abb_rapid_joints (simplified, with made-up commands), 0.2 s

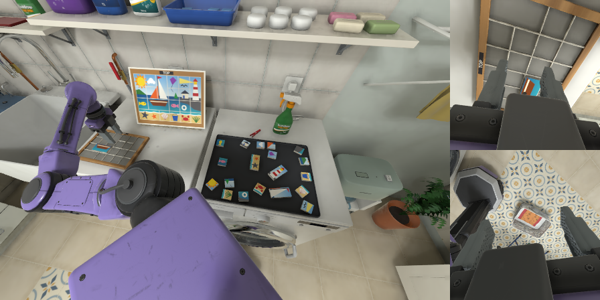R joints 151 -6 -92 82 77 -130 -38, 257 -561 464, 0 0 -100, 0 -100 0, 94. L joints 113 143 90 87 -64 -128 -59, 25 741 89, 0 1 -100, -73 -68 -1, 48. Torso joints 750. Base. Head 50 52. Camera 98 57 609, 39 47 -79, 77 -64 0
T_ROB_R: MoveAbsJ [150.6,-6.2,-91.8,81.9,76.9,-129.8,-37.6], v10, fine, tool0;
T_ROB_R: g_MoveTo 94.0;
T_ROB_L: MoveAbsJ [112.9,142.8,90.0,87.2,-64.2,-127.8,-59.5], v10, fine, tool0;
T_ROB_L: g_MoveTo 47.7;
Set_torso [750.4];
Set_base [0.0,0.0,0.0];
Set_head [50.2,52.5];

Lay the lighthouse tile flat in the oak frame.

T_ROB_R: MoveAbsJ [150.8,-6.1,-91.7,81.6,77.0,-130.0,-37.3], v10, fine, tool0;
T_ROB_L: MoveAbsJ [108.5,142.5,85.8,102.1,-59.2,-124.3,-39.8], v400, fine, tool0;
Set_torso [749.6];
Set_head [50.1,52.4];
